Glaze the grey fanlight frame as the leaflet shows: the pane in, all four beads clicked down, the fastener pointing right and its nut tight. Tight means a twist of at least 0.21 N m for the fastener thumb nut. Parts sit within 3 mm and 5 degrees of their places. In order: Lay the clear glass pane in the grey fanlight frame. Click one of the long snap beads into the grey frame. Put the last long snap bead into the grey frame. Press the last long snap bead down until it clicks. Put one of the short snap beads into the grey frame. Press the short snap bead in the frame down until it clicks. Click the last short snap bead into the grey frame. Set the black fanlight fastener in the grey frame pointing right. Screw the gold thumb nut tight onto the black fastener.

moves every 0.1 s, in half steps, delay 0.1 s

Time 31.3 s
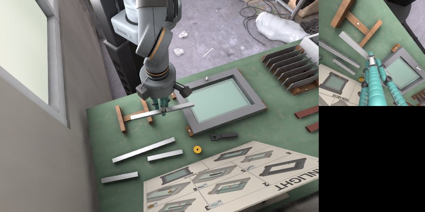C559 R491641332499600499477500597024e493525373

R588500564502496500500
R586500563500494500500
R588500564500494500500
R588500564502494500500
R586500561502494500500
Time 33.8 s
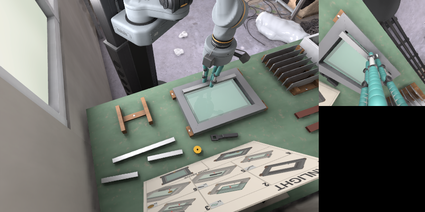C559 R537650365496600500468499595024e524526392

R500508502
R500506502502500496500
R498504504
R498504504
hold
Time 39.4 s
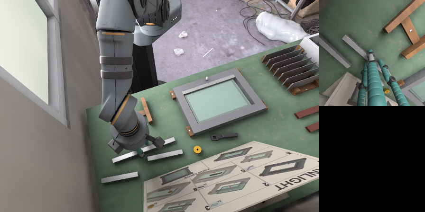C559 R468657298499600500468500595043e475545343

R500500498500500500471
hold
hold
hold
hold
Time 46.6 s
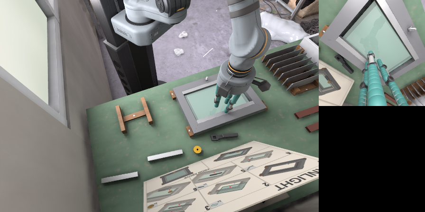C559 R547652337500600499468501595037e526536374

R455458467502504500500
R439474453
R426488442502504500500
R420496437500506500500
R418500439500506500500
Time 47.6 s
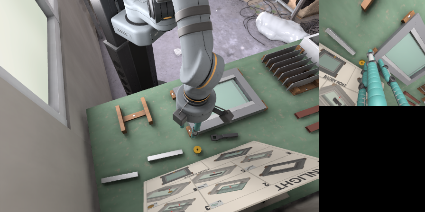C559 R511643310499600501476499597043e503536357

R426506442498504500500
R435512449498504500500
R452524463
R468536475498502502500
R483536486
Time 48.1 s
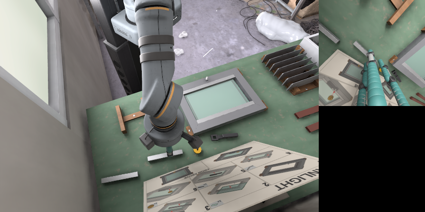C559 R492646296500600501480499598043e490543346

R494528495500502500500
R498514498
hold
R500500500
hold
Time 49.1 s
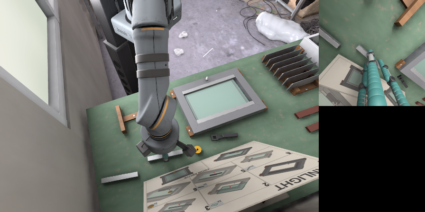C559 R489654294499600501481499598043e489547343

R500518500
R500512500
R500506498
hold
hold
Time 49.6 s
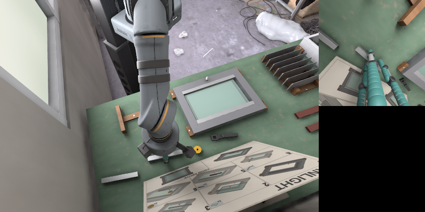C559 R489658294500600500481500598043e489549342

R500500500500500500471
R500500500
hold
hold
hold
hold
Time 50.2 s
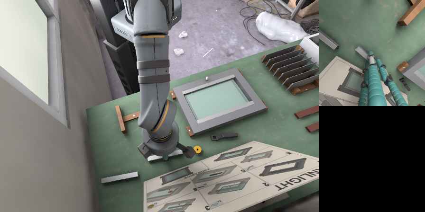C559 R489658293500600500481500598026e489549342

hold
hold
hold
hold
R500486500
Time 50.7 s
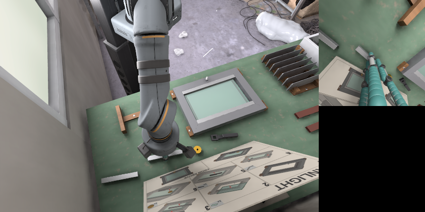C559 R489658294500600500481500598024e489549342

R502468502500498500500
R507450507500494500500
R516438516500490500500
R533444528500480502500
R550458541502470502500
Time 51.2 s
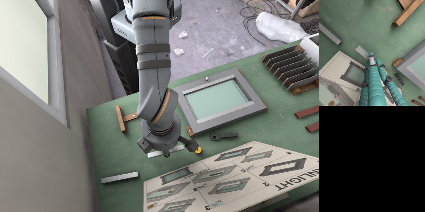C559 R491647295500600499477501597024e490543347

R565476553502460502500e534466540
R574490560500454502500e538468542
R580496565500450500500
R583498567500448500500
R583500567500448502500
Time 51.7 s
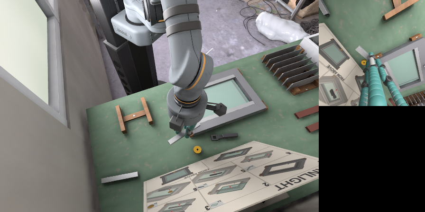C559 R509641309499600498442501581024e500533359

R583502567500448502500
R581502569500448500500
R583500569498448500500
R583498567498448500500
R583500569500448502500
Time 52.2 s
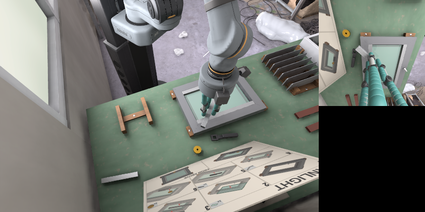C559 R532641328499600496410501543024e513529372

R583502569500450502500
R583502567500450500500
R581500567500448500500
R578502565500450500500
R567508555500458500500
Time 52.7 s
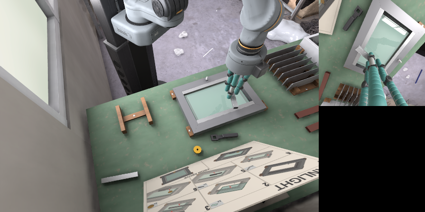C559 R555641346500600494400500494024e525528383

R554516544500468500500
R533522526500480498500
R515522512500490498500
R504514502
hold
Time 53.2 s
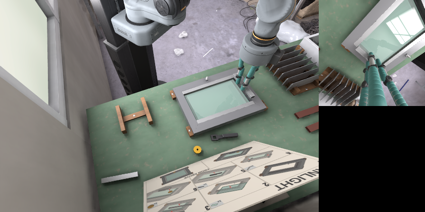C559 R567646356501600494405499468024e533530387

R500500502500500500500
hold
hold
hold
R498510496
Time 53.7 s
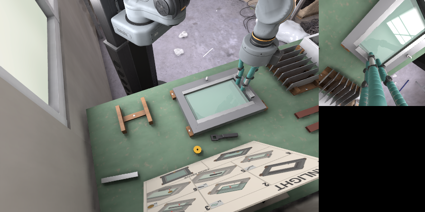C559 R568646356502600494405500468024e534531387

R500518496
R500518496498500500500
R500512500
R500506504
R500502504
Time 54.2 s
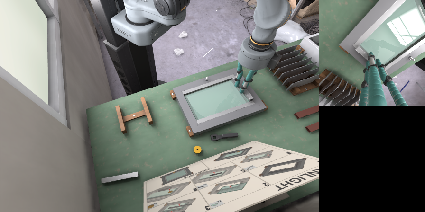C559 R567650356501600493405499468024e535532386

R500504502504500500500
R500506500508500503500
R502506500510500503500
R502506500508500503500
R504506500
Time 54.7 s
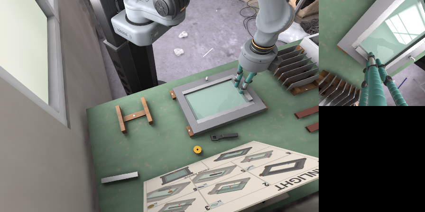C559 R568651356499600499405499468024e536534384

hold
R502502500
R500500500500500500510
R500500500500500500508
hold
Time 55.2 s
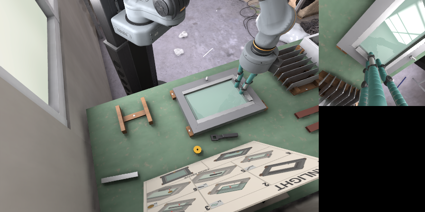C559 R568652356499600500405499468028e537535383

hold
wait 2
R496496498
R490492497
R479494492
R471500489
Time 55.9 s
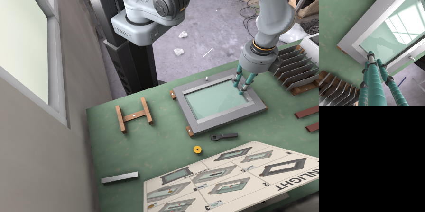C559 R567651356499600500405499468032e536534383

R481510492
R494518497
R500520500
R500524500
R498524500
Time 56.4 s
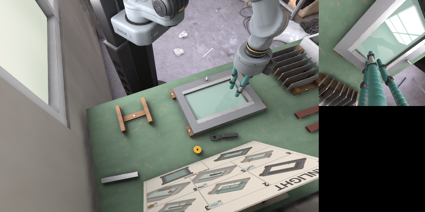C559 R564652355500600499405500468032e535534381

hold
hold
R498508500501500506511
R496492498
R485472490499506506500
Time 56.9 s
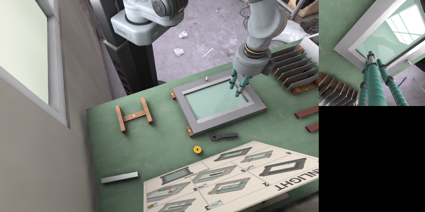C559 R563652354501600500405501468033e534534380

R470454481498514502500
R447460464498524500500
R431476448500530502500
R422490439502536502500
R416498439500538500500
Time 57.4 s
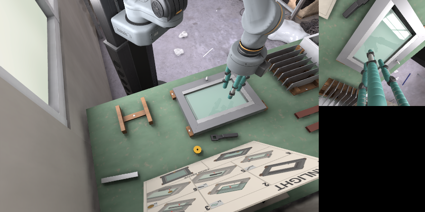C559 R553644347500600500401500483043e525529380

R412500438500538500500
R412500436500538502500
R414500437500540502500
R414500437500540502500
R412500436498540500500
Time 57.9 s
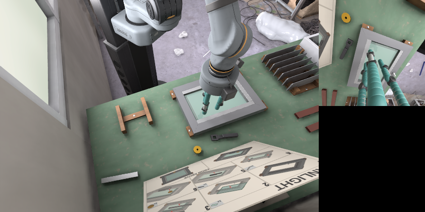C559 R531643332500600501401499517043e511529369

R412500436498538500500
R412500436500538502500
R412500436500538502500
R414500437498538500500
R412500436498540500500
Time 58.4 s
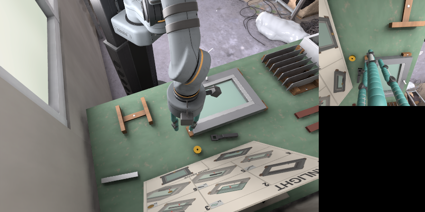C559 R505643313499600501417499555043e497533358

R412500436498540500500
R414500437498538500500
R414500439500538502500
R412500438500540502500
R414500437498540500500
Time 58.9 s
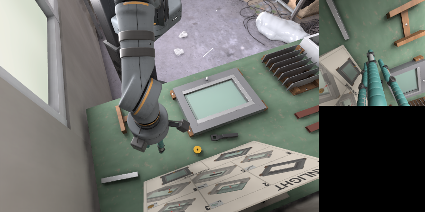C559 R480643296499600501443499582043e482540347

R414500437498538500500
R418504439498536500500
R427510446498532500500
R444524458498524502500
R465534472498516502500
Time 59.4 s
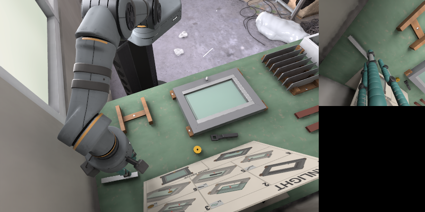C559 R457644280500600502476498597043e466554335

R484536484
R493530491496502500500
R498516496
R500504500
R502500500
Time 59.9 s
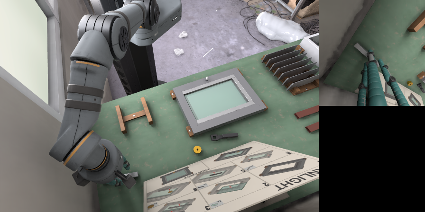C559 R452652276500600501483499599043e463562331

hold
hold
hold
R500512500
R500522500502502500500
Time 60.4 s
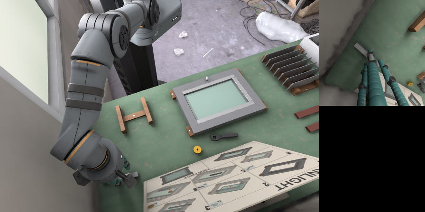C559 R452653276500600500483500599043e463561331

R500524500
R500520498
R500512498
hold
R500500498
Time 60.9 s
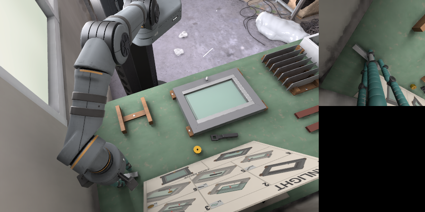C559 R452658276500600501484499599043e463565330

R500500498500500500471
R500500500
hold
hold
hold
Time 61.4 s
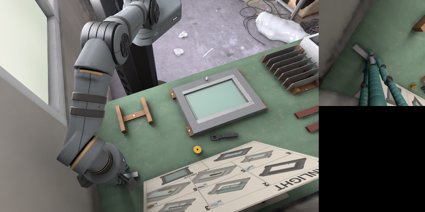C559 R452658276500600501484499599026e463565330

hold
hold
hold
hold
hold
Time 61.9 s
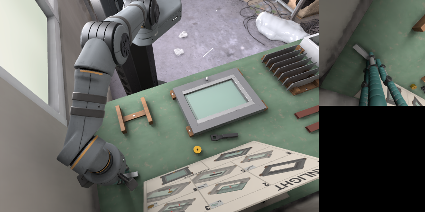C559 R452658276500600501484499599024e463565330

R500486500
R502468502500498500500
R507448509498494500500
R516438518500488502500
R531442533500476502500
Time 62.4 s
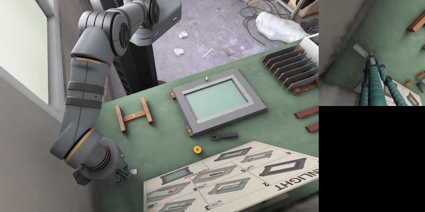C559 R453649277500600500481500598024e463560332

R545458547500464500500
R558476560500454502500
R567490571502448502500
R572496578502444502500
R574500580500440502500
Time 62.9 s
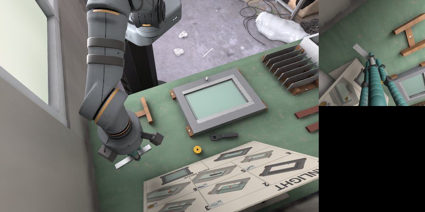C559 R468641292499600498444501583024e474542344

R574500580500440502500
R576500580502442502500
R576500580502442502500
R574502578502442500500
R574502580500440500500
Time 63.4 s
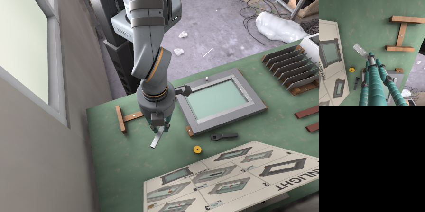C559 R489641313499600495408501539024e488530361

R574500580500440500500
R574500578500442502500
R572502576500444502500
R564508565500450500500
R549516551502462500500
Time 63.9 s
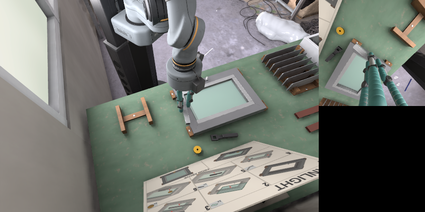C559 R509641335500600493401499484024e498523376

R531522531502476500500
R515522514500488500500
R505514507
hold
hold
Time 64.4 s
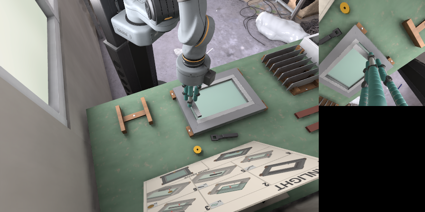C559 R515646341501600494405499468024e503524378

hold
hold
R500510498500500498500
R500520500
R500520500
R500512500
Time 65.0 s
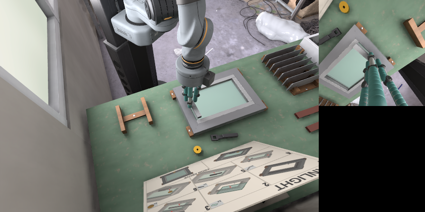C559 R515648341502600494405500468024e503524376

R500506504
R498504504
R498504502504500500500
R498506500508500503500
R500506498508500503500
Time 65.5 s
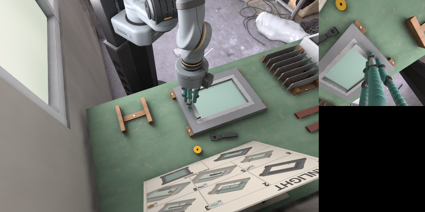C559 R515650341502600495405500468024e504525374

R500506498508500503500
R498504498
R496504498
R496502500
R498500500500500500510
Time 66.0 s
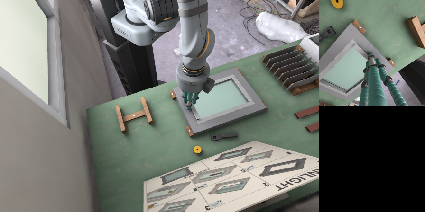C559 R515652341500600500405500468024e505527370

R498500500500500500508
hold
hold
hold
hold
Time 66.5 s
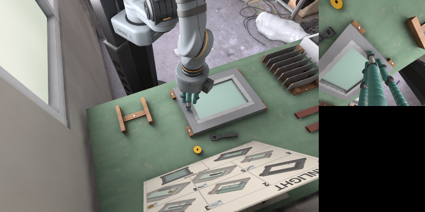C559 R514652341500600500405500468032e504527370

R506496499
R512492497
R523494496
R530500497
R522510498
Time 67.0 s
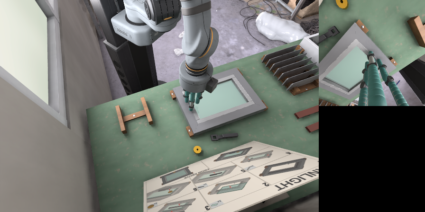C559 R518651340500600500405500468032e506527371

R508518499
R500518498
R500522498
hold
hold
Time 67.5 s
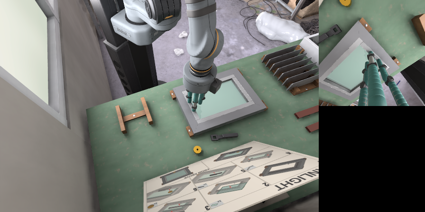C559 R520652340499600500405499468032e508529369

hold
R500510498502500498509
R500496496502498498500
R507476491500490498500
R516458484498480498500
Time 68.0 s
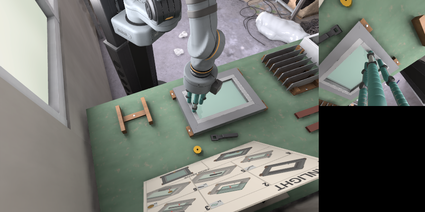C559 R520651339499600501406500467041e508528370

R527462471500464498500
R536476460500452500500
R544488448500444500500
R548494447500440500500
R548498447500436500500
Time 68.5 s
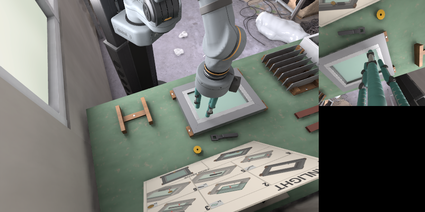C559 R529644329499600501427500431041e509529369

R550500445500434498500
R550502443498436498500
R550502445498436498500
R545506450498442498500
R539514456498450498500
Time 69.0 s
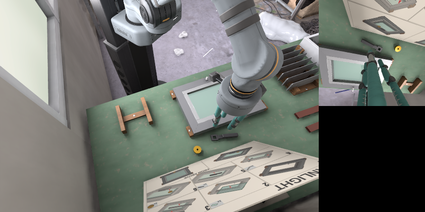C559 R542644314499600501480501402041e516539358

R530526465498462500500
R521534474498472500500
R513532487498484498500
R505526494498494498500
R500514498
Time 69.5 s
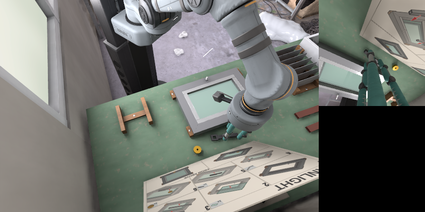C559 R549651307499600501508501400041e521549351

hold
hold
hold
hold
R500508500
R502514500
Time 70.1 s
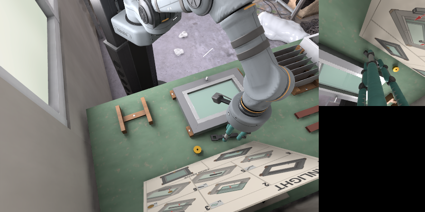C559 R548653307500600500508500400041e521550350

R502518498
R502518498
R500518500
R500516500
R500510502
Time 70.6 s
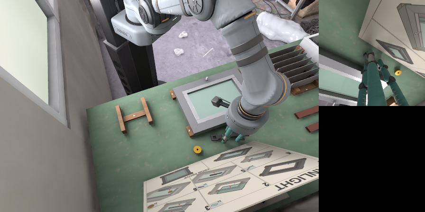C559 R549657307500600501508501400041e522552349

R500504502
R500502502
hold
hold
R500500500500500500470
hold
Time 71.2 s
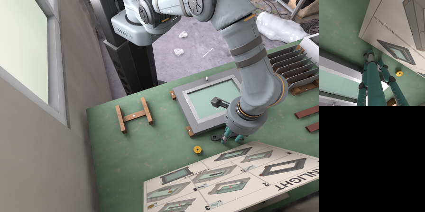C559 R549659307500600500508500400041e522553349

hold
hold
hold
hold
hold
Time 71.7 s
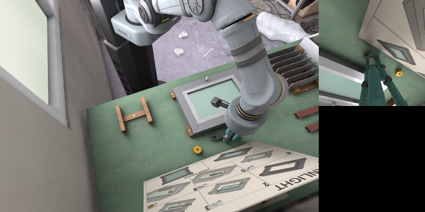C559 R549659307500600500508500400023e522553349

hold
hold
hold
R500486500
R500470500
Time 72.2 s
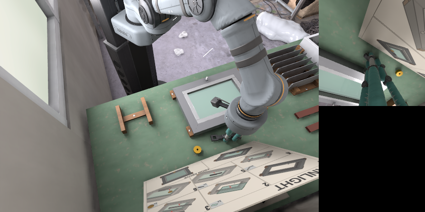C559 R549659307500600500508500400022e522553349

R498450504500506500500
R495440512500514500500
R492444521500526500500
R487456529502538500500
R484472537502550500500
